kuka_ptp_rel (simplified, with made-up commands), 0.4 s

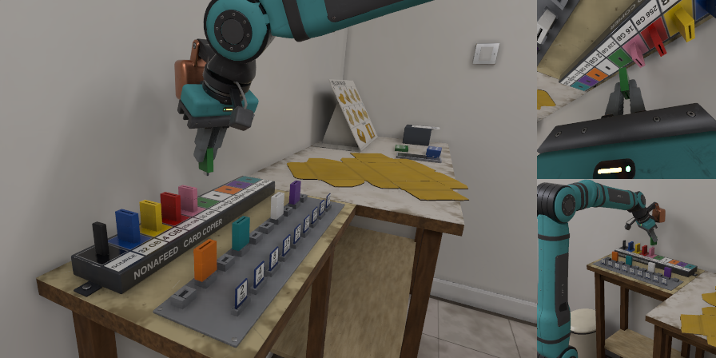R joints -7 1 105 -21 50 42, 753 21 132, 45 -22 -87, 43 90 -1, 11. Camera 415 482 258, 41 -87 -29, -90 -44 4

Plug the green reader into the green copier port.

PTP_REL {A1 4.45, A2 1.12, A3 2.60, A4 13.61, A5 -7.67, A6 -27.63}
GRIP(0.5)
